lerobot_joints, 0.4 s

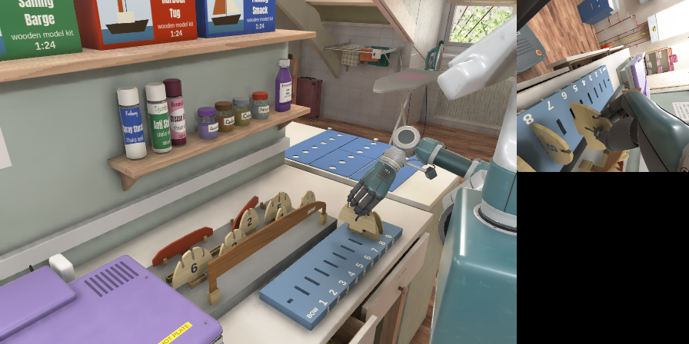R joints 125 123 -113 107 117 -86 -111, 307 -451 139, 48 1 -88, -2 100 0, 0, tips 16 40 124, 20 58 126, 4 54 125, -12 50 121, -28 60 110. Torso joints 739. Base. Camera 146 503 686, 41 -81 -42, -89 -45 0
{"j1.pos": 125.3, "j2.pos": 122.7, "j3.pos": -112.9, "j4.pos": 107.4, "j5.pos": 117.1, "j6.pos": -86.2, "j7.pos": -111.0, "grip.pos": 0, "thumb_x.pos": 16.4, "thumb_y.pos": 40.4, "thumb_z.pos": 123.5, "index_x.pos": 20.3, "index_y.pos": 57.8, "index_z.pos": 125.6, "middle_x.pos": 4.2, "middle_y.pos": 53.5, "middle_z.pos": 125.0, "ring_x.pos": -12.0, "ring_y.pos": 49.6, "ring_z.pos": 121.3, "little_x.pos": -27.6, "little_y.pos": 59.9, "little_z.pos": 109.6, "t1.pos": 738.6, "forward.pos": 0.0, "left.pos": 0.0, "turn_left.pos": 0.0}

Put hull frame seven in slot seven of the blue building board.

{"j1.pos": 125.2, "j2.pos": 123.7, "j3.pos": -117.8, "j4.pos": 106.0, "j5.pos": 115.6, "j6.pos": -83.5, "j7.pos": -115.4, "grip.pos": 0, "thumb_x.pos": 17.2, "thumb_y.pos": 61.0, "thumb_z.pos": 114.6, "index_x.pos": 20.0, "index_y.pos": 46.1, "index_z.pos": 121.3, "middle_x.pos": 4.5, "middle_y.pos": 47.5, "middle_z.pos": 122.0, "ring_x.pos": -11.8, "ring_y.pos": 47.4, "ring_z.pos": 120.2, "little_x.pos": -27.5, "little_y.pos": 60.0, "little_z.pos": 109.6, "t1.pos": 738.9, "forward.pos": 0.0, "left.pos": 0.2, "turn_left.pos": 0.0}
